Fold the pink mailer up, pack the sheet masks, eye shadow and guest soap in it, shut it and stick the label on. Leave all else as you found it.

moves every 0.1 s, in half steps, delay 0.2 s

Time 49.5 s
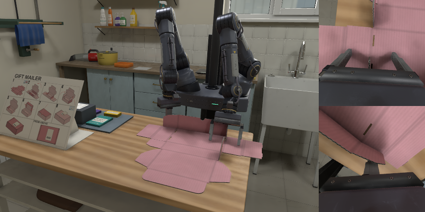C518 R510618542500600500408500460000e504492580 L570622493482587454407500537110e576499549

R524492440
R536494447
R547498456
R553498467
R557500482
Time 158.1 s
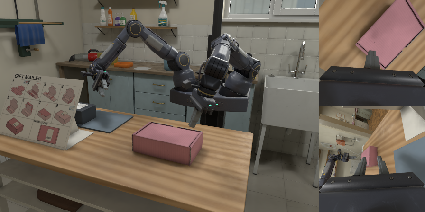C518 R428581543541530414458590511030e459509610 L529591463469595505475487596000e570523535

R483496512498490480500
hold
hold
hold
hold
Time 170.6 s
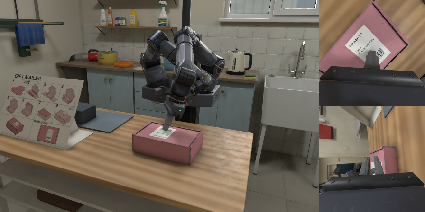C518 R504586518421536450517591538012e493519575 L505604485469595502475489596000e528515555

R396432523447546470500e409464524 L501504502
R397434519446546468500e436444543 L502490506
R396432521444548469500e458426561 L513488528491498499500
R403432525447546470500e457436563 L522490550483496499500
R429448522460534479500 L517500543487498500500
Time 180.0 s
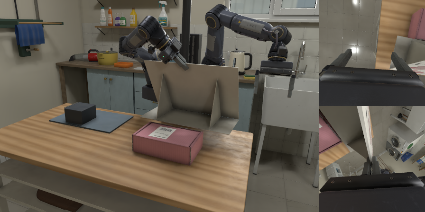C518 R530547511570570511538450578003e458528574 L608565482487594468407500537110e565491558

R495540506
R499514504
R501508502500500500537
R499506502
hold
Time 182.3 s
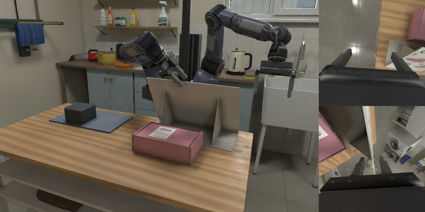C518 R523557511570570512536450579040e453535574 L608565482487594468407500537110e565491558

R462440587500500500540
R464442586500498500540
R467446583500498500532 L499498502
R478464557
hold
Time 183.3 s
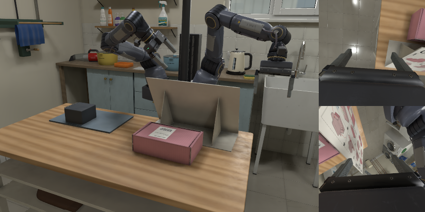C518 R511539536570570512536450579110e430524591 L608565482488594468407500537110e565491558

hold
hold
hold
hold
hold
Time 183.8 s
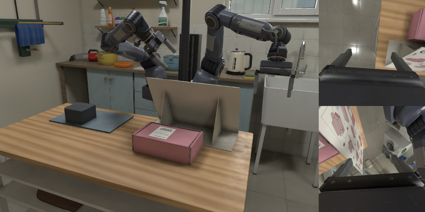C518 R511539536570570513536450579110e431524591 L608565482488594468407500537110e565491558

hold
hold
hold
hold
hold
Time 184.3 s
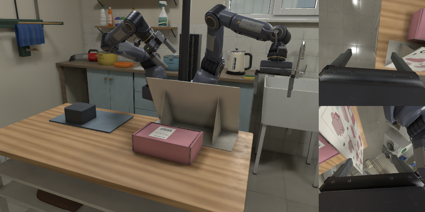C518 R511539536570570513536450579110e431524591 L608565482488594468407500537110e565491558

done
